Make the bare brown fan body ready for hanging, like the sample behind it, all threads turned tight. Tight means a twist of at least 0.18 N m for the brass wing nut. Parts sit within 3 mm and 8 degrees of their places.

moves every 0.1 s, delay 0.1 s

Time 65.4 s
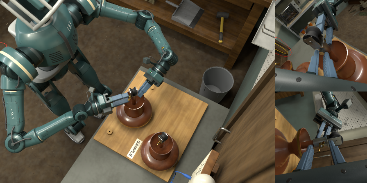C562 R490785391594500535496401511039e371800342 L501786392437540434476571566012e508781496

R500500500445500482500e500501500
R500500500446500482500e500501500
R500500500445500482500e500498499
R500500500444501483500
R500500500446501483500
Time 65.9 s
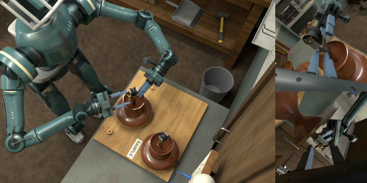C562 R490785391594499535467461586039e371800342 L501786392437540434476571566012e508781496

R500500500448500483476
R500500500463500488500
R500500500479500494500
R500500500492500498500
hold
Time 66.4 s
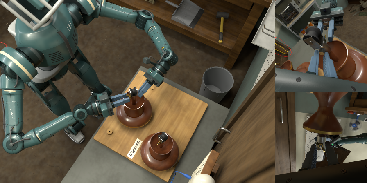C562 R490785391594500535468538587018e371795339 L501786392437540434476571566012e508781496

hold
hold
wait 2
R499500500521500507500
R499500501542500513500
R500500501552500516500
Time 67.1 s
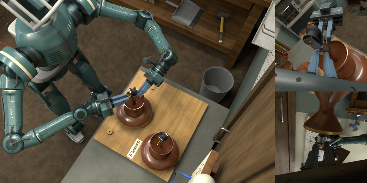C562 R490785391594500535467529590015e371795339 L501786392437540434476571566012e508781496

R500500501553500517500
R500500501552499517500
R500500501552499516500
R501500500552500516500
R501501500552500517500
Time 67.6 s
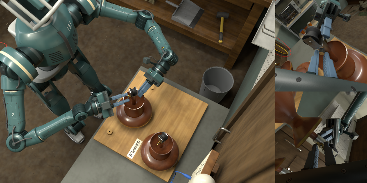C562 R490785391594500535473436572015e371804345 L501786392436540434476571566012e508781496

R500501501552500517500
R500501501552500516500
R500500500552500516500e505523523
R501500500552500517500
R501500500552500517500
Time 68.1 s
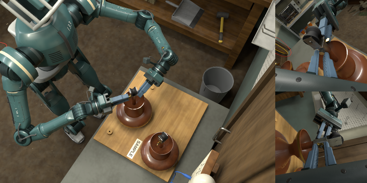C562 R490785391594500535504401488015e372817356 L501786392436540434476571566012e508781496

R500501500552500516500
R500501500552500516500
R501501500552500517500
R501501500552500517500
R500501501552500517500
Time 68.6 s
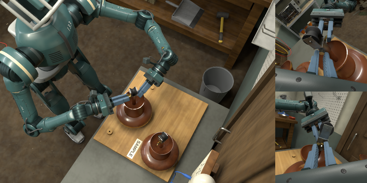C562 R490785391594499535531456416015e377828372 L501786392437540434476571566012e508781496

R500501501552500517500
R500500501552499517500
R501500501552499517500
R501500501552500517500
R500499501553500517500
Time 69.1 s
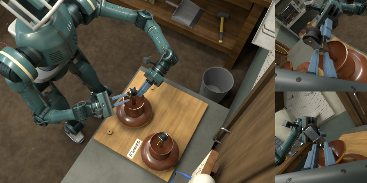C562 R490785391594500535531551420015e383833387 L501786392436540434476571566012e508781496

R500499501552500517500
R500499500552500517500e514500522
R501499500551500517500e508499513
R501499500552500517500e503499505
R501500500553500517500e500500499
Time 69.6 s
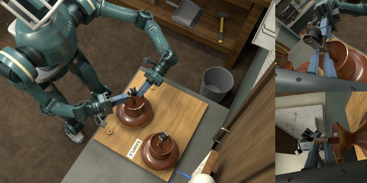C562 R490785391594500535502600496015e390834400 L501786392437540434475571566012e508781496

R501500499552500517500e500501498
R501500499552500517500e501500500
R501500499552500517500e502500502
R500500500549500516500e499500498
R500500500530500510500
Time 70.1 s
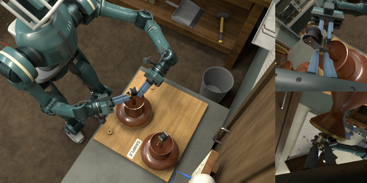C562 R491785391594499535472557577015e390834400 L501786392437540434476571566012e508781496

R500500500512500504500e498500496
hold
hold
R500501500478500493524
R500501500455500486500
